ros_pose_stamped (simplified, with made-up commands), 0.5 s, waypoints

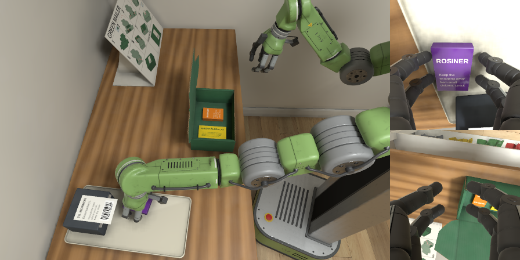R 440 -144 203, 26 0 -96, -48 87 -13, 32, tips 19 -24 146, 18 24 147, -18 24 146, -18 -24 146. L 635 455 28, 14 2 -99, -12 99 0, 63, tips 18 39 147, 18 -40 146, -18 -39 146, -18 40 146. Base. Camera 362 624 867, 22 -51 -83, -92 -40 0
right_pose: {position: {x: 0.4401, y: -0.1445, z: 0.2029}, orientation: {x: -0.256, y: 0.957, z: -0.033, w: 0.129}}
right_gripper: {position: 0.0319}
right_thumb: {thumb_x: 0.0186, thumb_y: -0.0241, thumb_z: 0.1462}
right_index: {index_x: 0.0184, index_y: 0.0238, index_z: 0.1466}
right_middle: {middle_x: -0.0184, middle_y: 0.0237, middle_z: 0.1463}
right_ring: {ring_x: -0.0184, ring_y: -0.0238, ring_z: 0.1465}
left_pose: {position: {x: 0.6353, y: 0.4551, z: 0.0280}, orientation: {x: -0.060, y: 0.996, z: 0.005, w: 0.069}}
left_gripper: {position: 0.0625}
left_thumb: {thumb_x: 0.0181, thumb_y: 0.0390, thumb_z: 0.1465}
left_index: {index_x: 0.0184, index_y: -0.0395, index_z: 0.1462}
left_middle: {middle_x: -0.0184, middle_y: -0.0388, middle_z: 0.1462}
left_ring: {ring_x: -0.0184, ring_y: 0.0396, ring_z: 0.1464}
base: {forward: 0.0000, left: 0.0000, turn_left: 0.000}

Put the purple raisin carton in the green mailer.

right_pose: {position: {x: 0.4401, y: -0.1443, z: 0.2029}, orientation: {x: -0.256, y: 0.957, z: -0.033, w: 0.129}}
right_gripper: {position: 0.0324}
right_thumb: {thumb_x: 0.0186, thumb_y: -0.0244, thumb_z: 0.1463}
right_index: {index_x: 0.0184, index_y: 0.0241, index_z: 0.1467}
right_middle: {middle_x: -0.0184, middle_y: 0.0240, middle_z: 0.1464}
right_ring: {ring_x: -0.0184, ring_y: -0.0237, ring_z: 0.1465}
left_pose: {position: {x: 0.6326, y: 0.4679, z: 0.0273}, orientation: {x: -0.060, y: 0.996, z: 0.005, w: 0.069}}
left_gripper: {position: 0.0630}
left_thumb: {thumb_x: 0.0181, thumb_y: 0.0393, thumb_z: 0.1466}
left_index: {index_x: 0.0184, index_y: -0.0399, index_z: 0.1463}
left_middle: {middle_x: -0.0184, middle_y: -0.0392, middle_z: 0.1462}
left_ring: {ring_x: -0.0184, ring_y: 0.0399, ring_z: 0.1464}
